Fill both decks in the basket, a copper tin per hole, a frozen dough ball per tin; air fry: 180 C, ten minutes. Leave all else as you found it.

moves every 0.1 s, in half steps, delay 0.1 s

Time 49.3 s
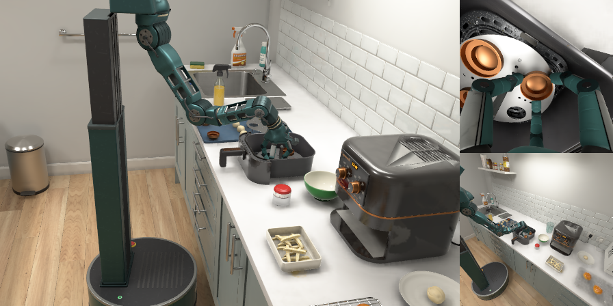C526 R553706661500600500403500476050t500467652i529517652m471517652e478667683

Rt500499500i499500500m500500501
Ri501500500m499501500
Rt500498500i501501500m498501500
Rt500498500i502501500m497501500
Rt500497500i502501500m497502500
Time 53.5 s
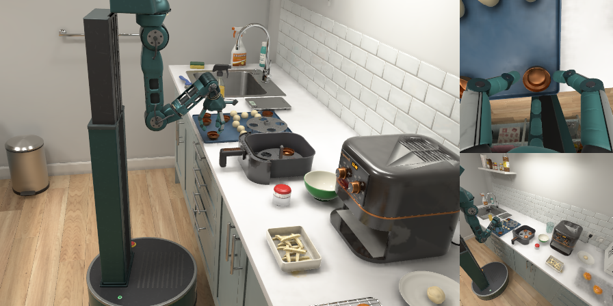C526 R492704734501600500461501408062t500461653i534520652m466520653e431684705

R499530498
R497528499
R497518499
hold
hold
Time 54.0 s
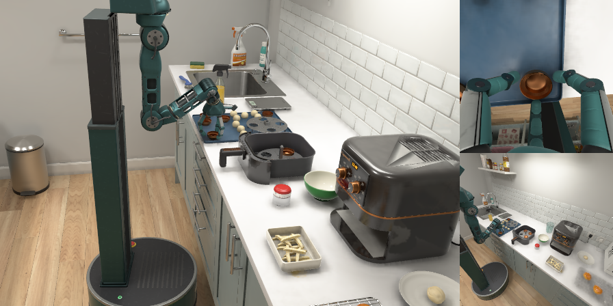C526 R491710733500600500461501408062t500461653i534520652m466520653e427684704

hold
Rt500505500i496498500m504497500
hold
Rt500505500i496498500m504497500
Rt500501500i499499500m501499500
Rt500507498i492495497m509495497
Rt500514496i483490494m517490494
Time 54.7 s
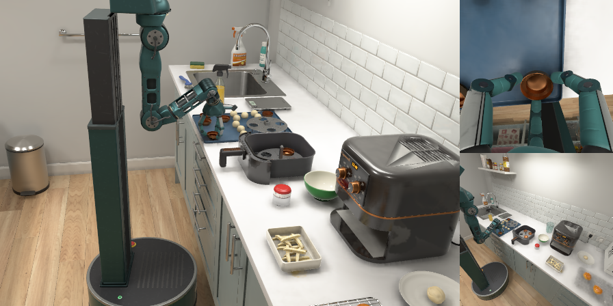C526 R491710733501600500461501408052t500466652i530518652m470517652e427684704

Rt500518494i478487491m522487491
Rt500516495i481489493m519489492
Rt500513495i484490494m517490493
Rt500511496i486492495m514492495
R507484502t500509497i488493496m512493496
R517460507501500497500i489494496m511494496
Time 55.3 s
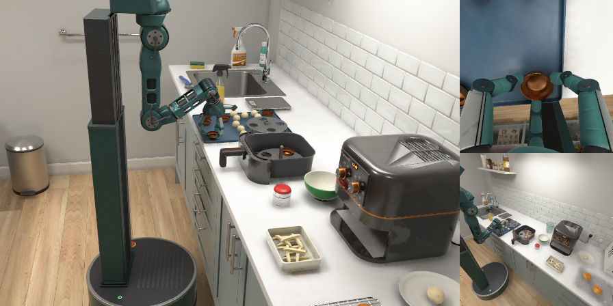C526 R491710733501600500461501408049t500468652i529517652m472516652e427684704

R537438509504500492500t500509497
R559426506504500488500
R577424491506504487500
R585432471505506490500
R587446452501508491500t500510497i488493496m512493496
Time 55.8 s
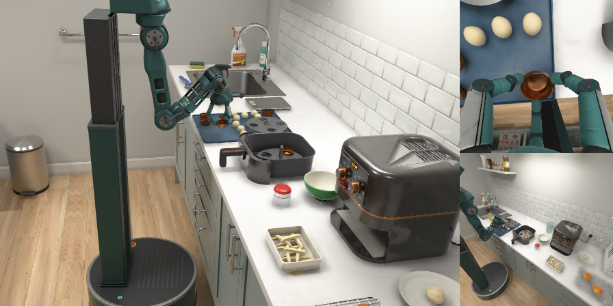C526 R505693733509599504460508409050t500467652i529517652m471516652e449682707

R585458433500508494500
R579472421499508498500
R574482412498510501500
R571490409498510501500
R567496406496510501500
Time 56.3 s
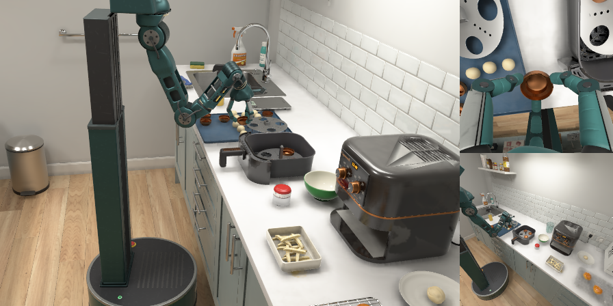C526 R527685713512599503453509412049t500467652i529517652m471516652e468676700

R565502404495510504500
R563508405495512504500
R559526411497510505500
R552554423499508509500
R538572445499506511500
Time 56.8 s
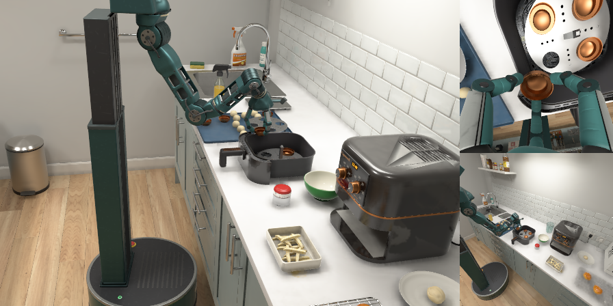C526 R543688689507600500445504417049t500467652i529517652m471516652e478669689

R520572472499504511500
R508552491498502507500
R500526500499500503500
R499506503
hold
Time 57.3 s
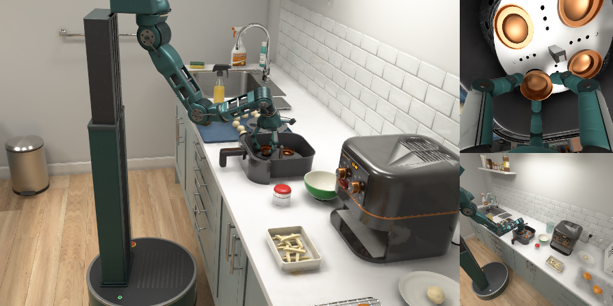C526 R547701683500600500443500418049t500467652i529517652m471516652e479668688

hold
R501510502
R503520503
R501524504
R501520502
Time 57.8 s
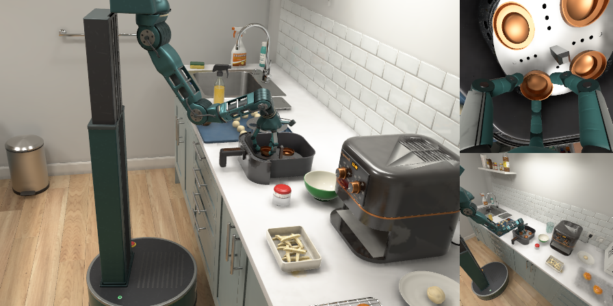C526 R547704683500600500443500418049t500467652i529517652m471516652e478669689

R500512500
R500504500
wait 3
Rt500505499i494497499m506496499
Rt500501500i499500500m501500500
Rt500499500i501500500m499500500
Rt500498500i501501500m499501500
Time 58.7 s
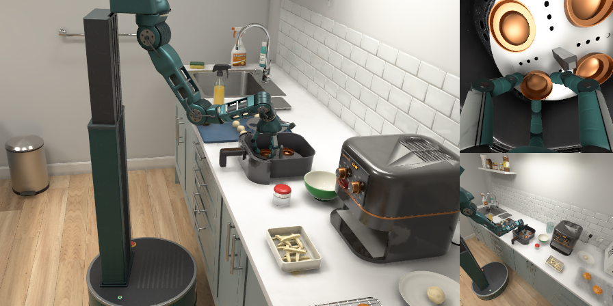C526 R547706683500600500443500418052t500466652i530518652m471517652e478669689

Rt500498500i502501500m498501500
Rt500498500i502501500m497501500
Rt500497500i503502500m496502500
Ri504502500
hold
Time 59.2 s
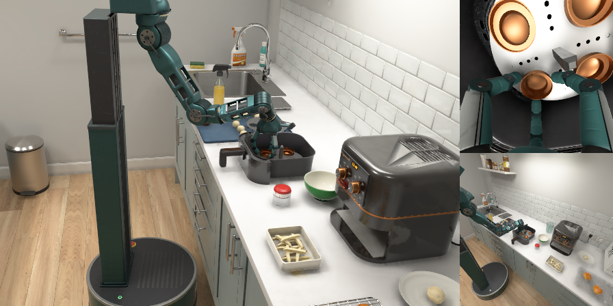C526 R547706683500600500443500418059t500462652i533519652m467519652e478669689

hold
hold
Rm501500500
R500486500
R500458500
R497430509t500499500i499500500m499500500
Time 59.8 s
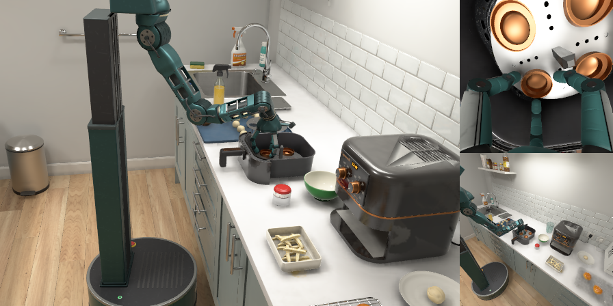C526 R547702683500600500443500418061t500462652i535520652m467519652e479668689

R491410524
R481416551t500499500
R471442577
R461472598
R457490605501498502500
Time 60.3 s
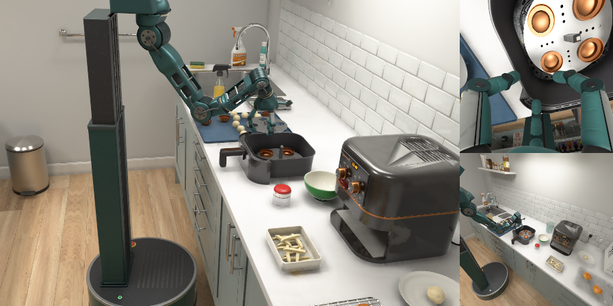C526 R542685699500600500443500418062t500461652i534520652m466520652e480668695

R459500604
R459504604500498500500
R459512604
R459520604
R462538595
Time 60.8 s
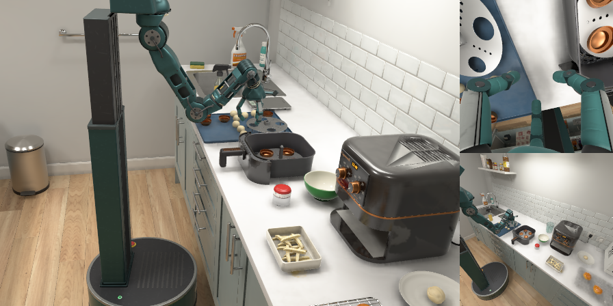C526 R531687727500600499444500417062t500461652i534520652m466520652e472674708

R469562582503498501500
R476574559
R487568532
R495548510
R499524503
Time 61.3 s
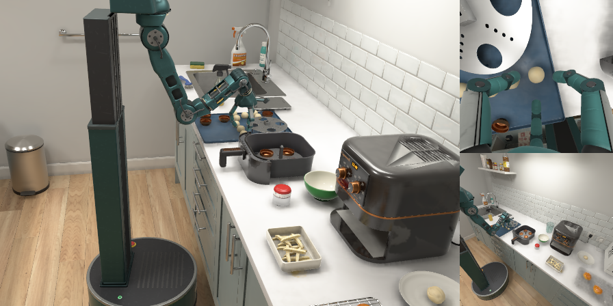C526 R525703740499600500445500417062t500461652i534520652m466520652e461679712

R500506500
hold
hold
R500502500t500506500i496498500m505497500
R502504499t500511500i491495500m509495500
R501504497t500503499i497498499m504498499
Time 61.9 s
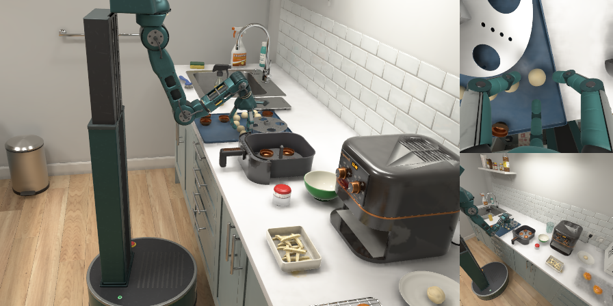C526 R526704740500600501445500417054t500466652i531518652m470518652e460679712

R501504497t500509497i487493496m513493496
R502506499t500503500i498499500m502499500
R502506499t500503501i498499501m502499501
R502508499t500498501m499501501
R502510499t500508497i489494496m512493496
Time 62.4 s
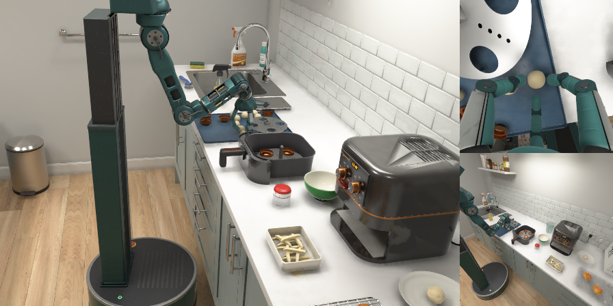C526 R526706740500600501445500417041t500471652i525515651m475514652e460679712

R502520499t500501501i500500501m500500501
R500528500t500503499i496498499m503498499
R499522498t500496502i505503503m494503503
Rm496502501
hold
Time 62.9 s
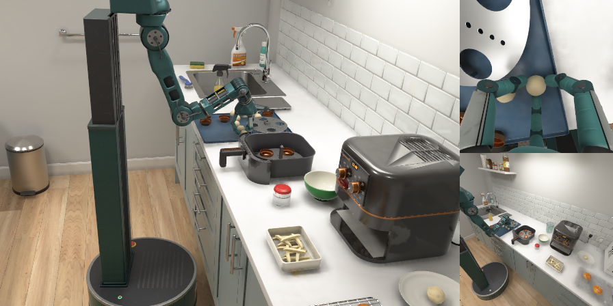C526 R526711740500600501445500417037t500473652i524514652m477513652e458680711

hold
Rt500505500i496497500m504498500
Rt500504499i495497498m504497499
Rt500502500i498499500m501499500
Rt500501500i498499500m501500500
Rt500505499i494497498m506497498
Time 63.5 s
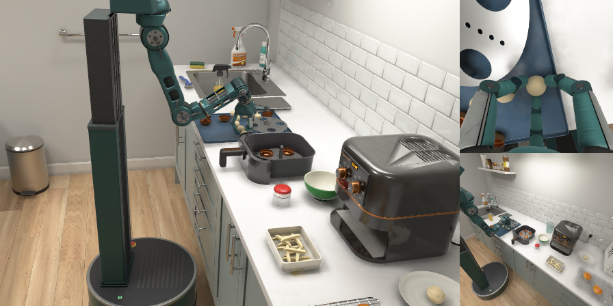C526 R526711740500600501445500417032t500476652i521512652m478512652e458680711

Rt500509496i489493495m511494495
Rt500511496i487492494m513492494
Rt500509496
hold
Ri489494495m511494495
Rt500508497
Ri490494495m510494496
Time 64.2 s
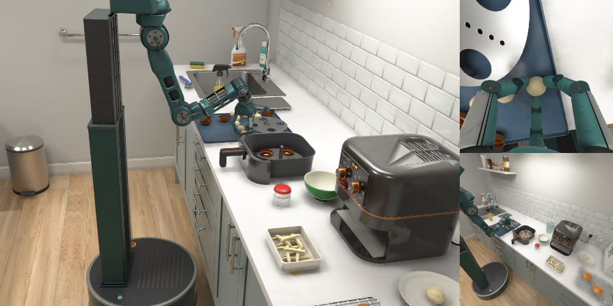C526 R526711740500600501445500417026t500478651i518511651m481511651e458680711

R500484500t500507497m509495496
R502456499i491495495
R509428489i492495496m508495496
R518412473t500506498
R530412452497500499500
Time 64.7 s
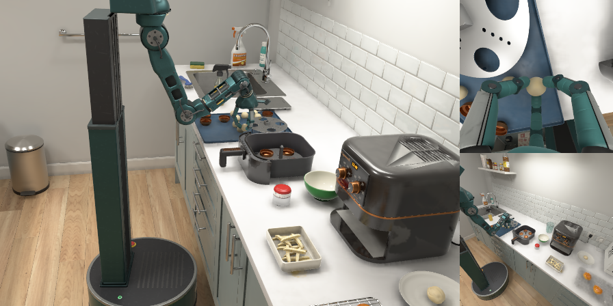C526 R528697737500600501445501417026t500479651i518510651m481511651e465677711

R545426432
R555444420i493496497m507496497
R559460413500500500500
R562474407499500498500t500505498i494496497m506496497
R561484406t500504498
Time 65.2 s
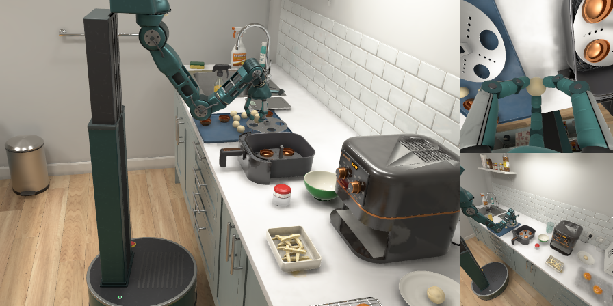C526 R542683716501600500445501417026t500479651i518510651m481511651e481668703

R563492405499500498500i495497498m505497498
R564498407499500496500
R563502405i494496497
R563506405t500505498i493496497m507496497
R563512405499500496500
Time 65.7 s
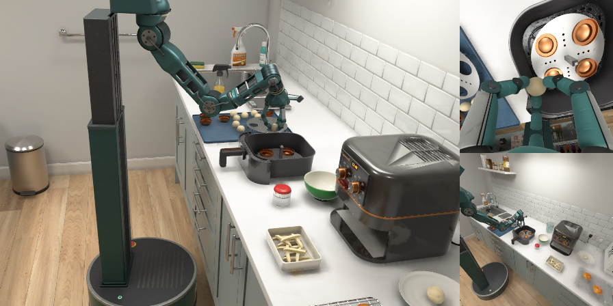C526 R559683690502600499445501417026t500479651i518510651m481511651e492658690

R562520407
R559532413
R555546420
R544556437499500496500
R525558462
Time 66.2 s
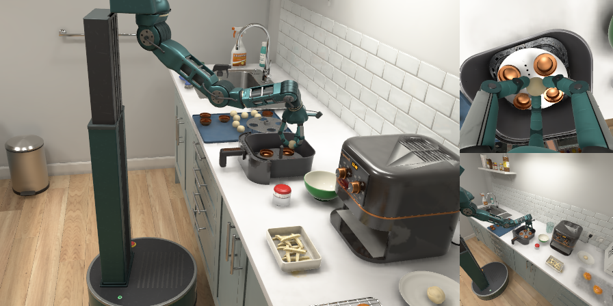C526 R573693668504600499445502417026t500479651i518510651m481511651e500643678

R511548484
R503526497
hold
hold
R501500502
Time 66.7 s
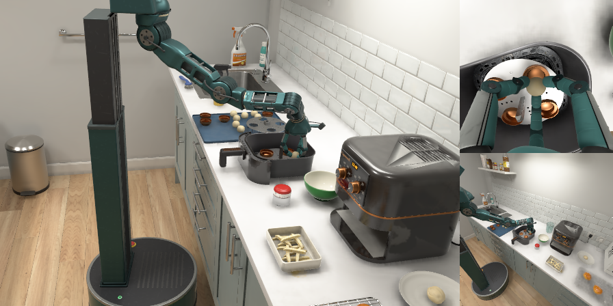C526 R575699666505600499445502417026t500479651i518510651m481511651e501641677

R503506501
R504514501
R506520498
R504522499
R500518500
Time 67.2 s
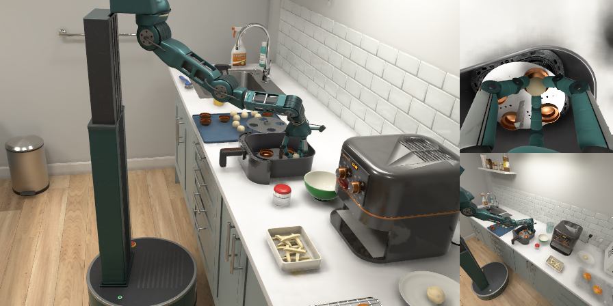C526 R575703666505600499445502417026t500479651i518510651m481511651e502638676

hold
R500502500
hold
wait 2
Rt500503499i496497498m504498498
Rt500501500i499500500m501500500
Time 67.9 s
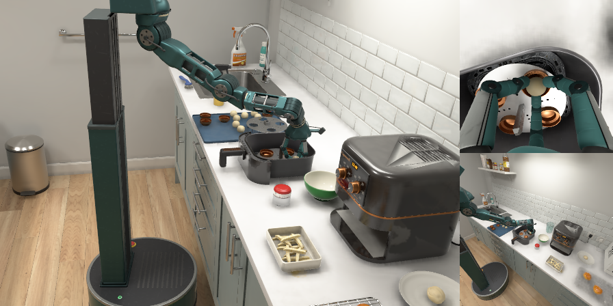C526 R575704666505600499445502417026t500479651i518510651m481511651e502638676

Rt500499500i501500500m499500500
Rt500498500i501501500m498501500
Rt500497500i502501500m498501500
Rt500497500i502501500m497502500
Rt500496500i502501500
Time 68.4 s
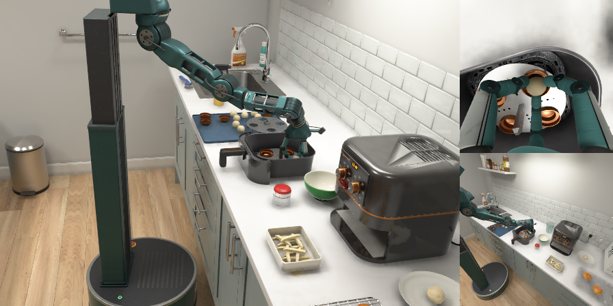C526 R575704666505600499445502417029t500477651i520511651m480511651e502638676

Ri502501500m497502501
Rt500496501i502501500m497502501
Ri502501500m497502501
Rt500496501i502501500
Ri502501500m496502501
R500490500t500496501
R500462500t500499501i500500501
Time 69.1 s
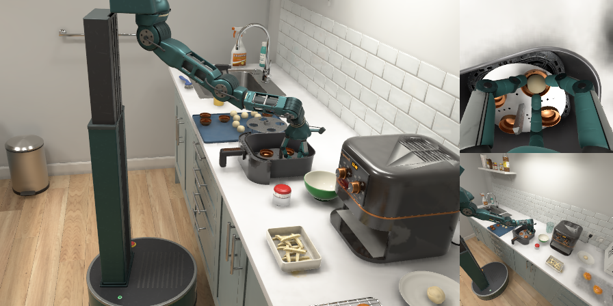C526 R575703666505600499445502417037t500472651i523513651m477513651e502639677

R497434509500498500500t500501501m499500501
R482418529500496500500i501500501
R465426554501494502500t500500501
R452456577501492502500t500499500
R445484594501492502500i501501500
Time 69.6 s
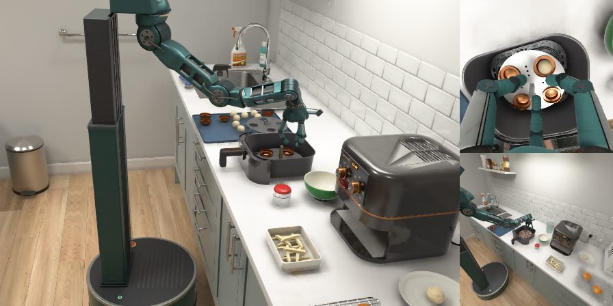C526 R569686676505600499449502414038t500473653i523513652m476514652e498648682

R441498600499490504500
R441500600499490504500
R440500598501490504500
R440502598501490504500
R440502598501490502500
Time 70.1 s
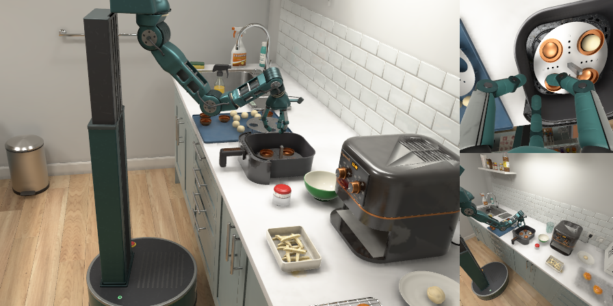C526 R554686702503600499456500410039t500472652i524514652m476514652e488662696

R440502598501490502500
R440502598501490504500
R442506598501490504500
R442510598501490502500
R444514597501490502500
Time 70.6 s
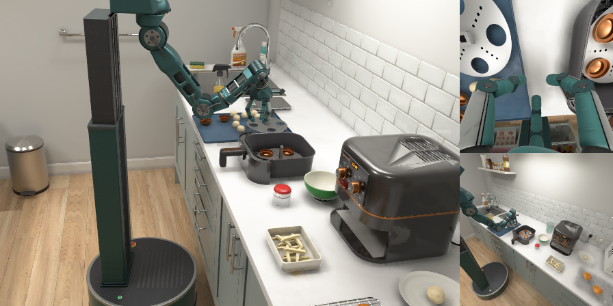C526 R538687728502600499465500406039t500472652i524514652m476514652e479670709

R443520595503492503500
R445532593503492503500
R448548585501492502500
R460558568500492500500
R474562542
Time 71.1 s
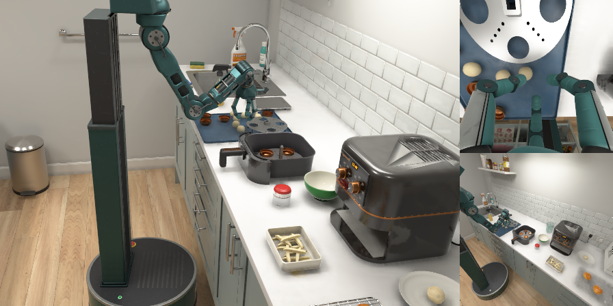C526 R524697751500600499472500404039t500472652i524514652m476514652e467676717

R487548519
R497524505
R500506500
hold
R500500500
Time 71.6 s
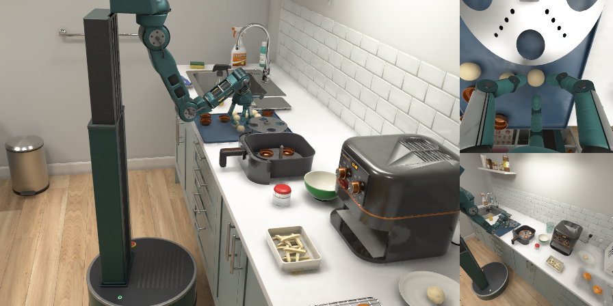C526 R523704754500600500472500404039t500472652i524514652m476514652e463677717

R500506500
R502520499
R503530501
R502532499
R500526500
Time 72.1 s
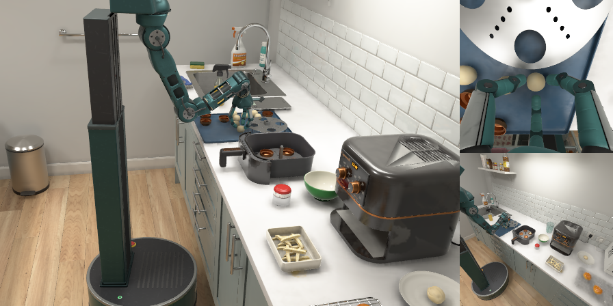C526 R523709754500600500473500404039t500472652i524514652m476514652e462678716

hold
hold
R500500500
R500500500
Rt500505500i496498500m504498500
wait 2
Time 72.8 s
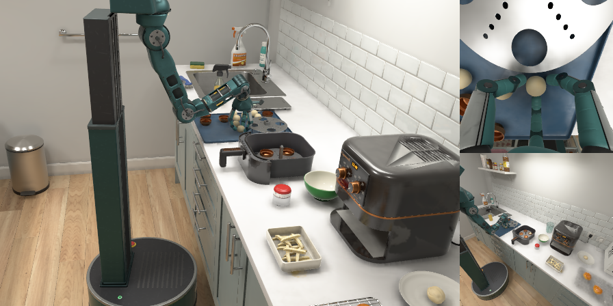C526 R523711754500600500472500404035t500474652i523513652m477513652e461678716

Rt500503499i496498499m504498499
Rt500506498i493496497m508495497
hold
Rt500506498i493496497m508495496
Rt500505498
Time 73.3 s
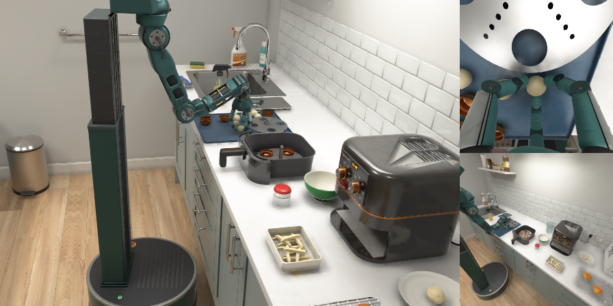C526 R523711754500600500472500404029t500477652i520511652m480512652e461678716

Ri494497498m507496497
Rt500504498m506496497
R500486500
R500462500
R506436492503500497500
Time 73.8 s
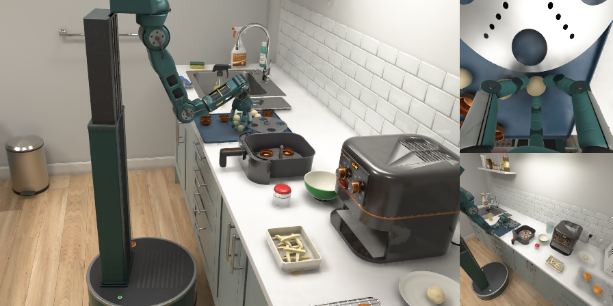C526 R523709754501600500473500404028t500477652i519511652m481511652e462678716

R514418478504500494500t500505498i493496497m507496497
R525412462503500495500
R538422445501500497500t500506497i492495496m509495496
R550440430501500497500t500507498i491495496
R558456421t500507497i491494495m510494495
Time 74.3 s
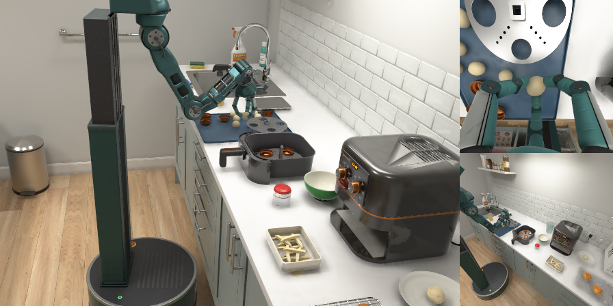C526 R530688745505600503473504404027t500478651i519511651m481511652e474673714

R560470416t500506498i492495496m509495496
R562482414499502503500t500504498i495496497m506496497
R561490412i495497498
R562496414499502503500
R564502413499500503500
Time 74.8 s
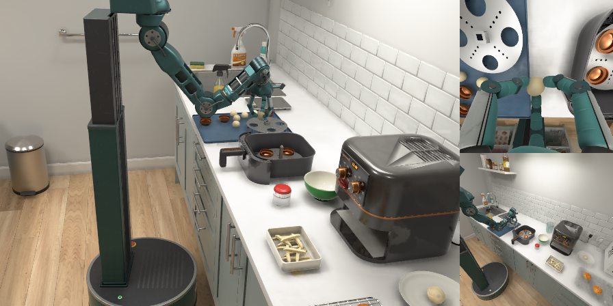C526 R546682722504600503472504404027t500478651i519511651m481511651e487664703

R564506413497500503500t500505498i494496497m507495497
R563512411t500506498i492495496m509494496
R562518414498502501500t500507497i491494495m510494495
R557532418498502501500t500508497i490494495m511493495
R551548426496500501500
